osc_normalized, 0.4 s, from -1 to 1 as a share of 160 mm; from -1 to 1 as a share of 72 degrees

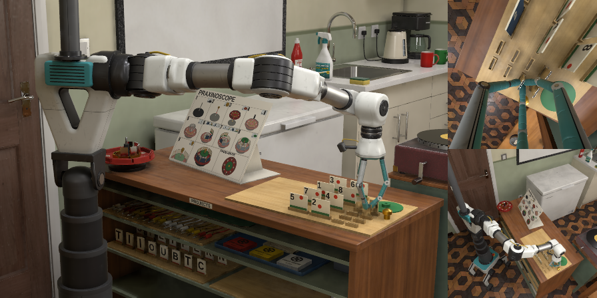R 189 -822 870, 0 0 -100, 90 -44 0, 4, tips 0 -11 200, 8 5 200, -5 3 200. Base. Camera -1827 -902 1543, 94 24 -25, 24 -97 0

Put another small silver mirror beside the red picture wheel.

[0.000, 0.001, 0.010, 0.000, 0.000, 0.000, 0.96, 0.000, 0.071, -0.026, -0.084, -0.049, -0.036, 0.066, -0.041, -0.035, 0.000, 0.000, 0.000]
